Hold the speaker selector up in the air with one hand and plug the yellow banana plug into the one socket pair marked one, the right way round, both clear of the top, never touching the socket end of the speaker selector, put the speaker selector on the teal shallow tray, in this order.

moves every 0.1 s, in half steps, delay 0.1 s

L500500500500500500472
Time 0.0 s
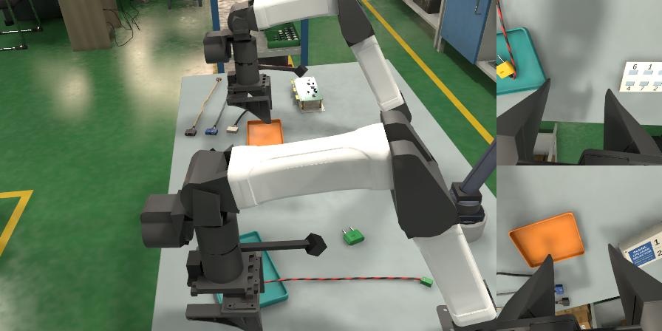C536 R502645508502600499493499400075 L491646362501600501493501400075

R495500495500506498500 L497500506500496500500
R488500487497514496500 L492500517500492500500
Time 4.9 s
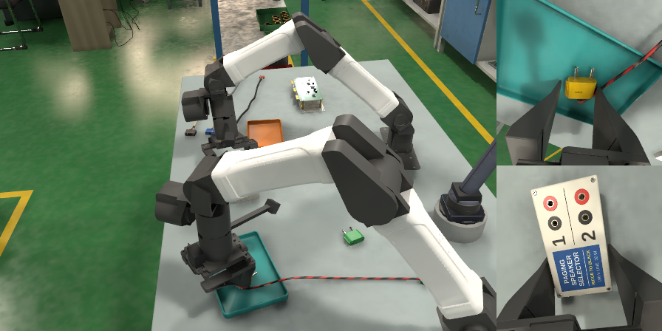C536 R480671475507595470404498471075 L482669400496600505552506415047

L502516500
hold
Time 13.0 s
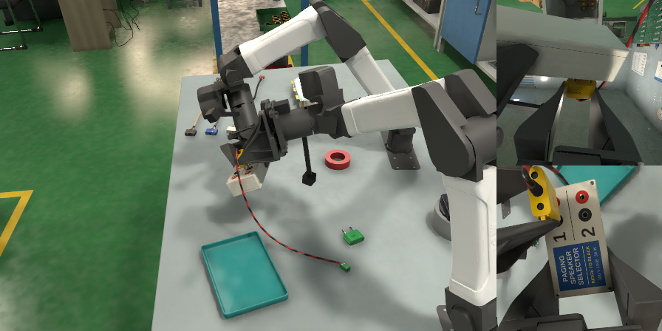C536 R491646450520572433408538513065 L484629443403522506490482402037

L503526495491504495500
L505530495489504493500
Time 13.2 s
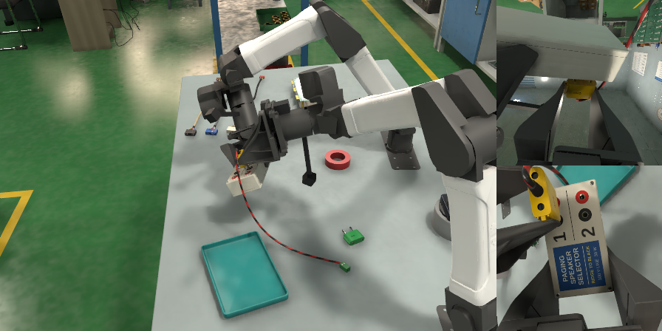C536 R491646450520572433409538513065 L484629443403522506489482402037

L505532493
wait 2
L505512493500502498500
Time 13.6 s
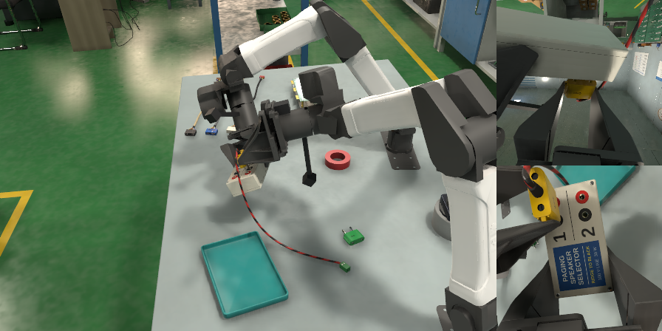C536 R491647450520572434409538513065 L484629443403522507489482402037

L505498493508504501500
L507500495
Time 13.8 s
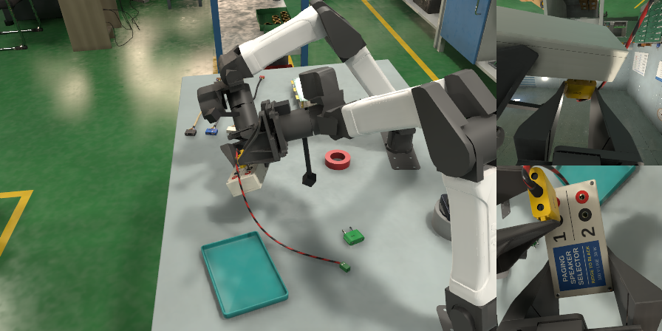C536 R491647450520572434409538513065 L485629443403522507489483402037

L510504499502504498500
L508502497500500498500
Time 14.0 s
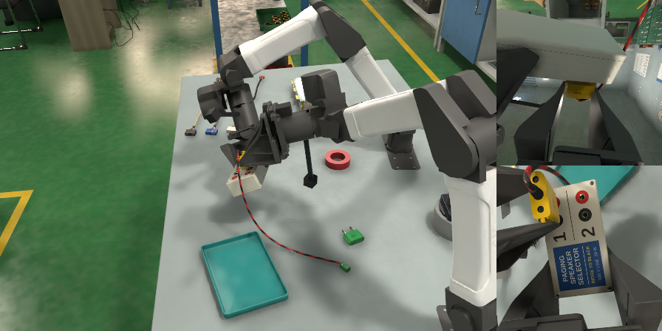C536 R491647450520572434409538513065 L485629443403522509488485402037

L507504493498500498500
hold
L507504493
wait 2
R494448485483502508500 L512524486491502493500
R487430482476504513500 L518546481484504488500
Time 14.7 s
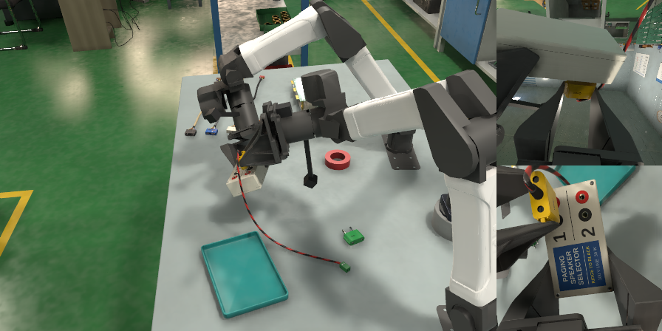C536 R491647450520572434409538513065 L486630443403522509488485402037

R483412476468504517500 L528566480477506483500
R480396472462504519500 L535584477471506480500
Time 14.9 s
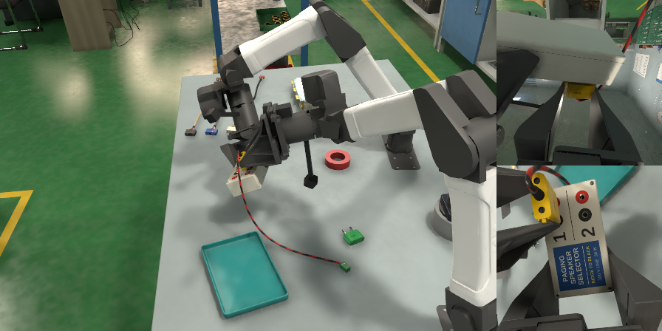C536 R491646450520572433409538514065 L486630443403522509487485402037

R480392472462504519500 L535588473467506480500
R480392472462504519500 L533592473465508481500
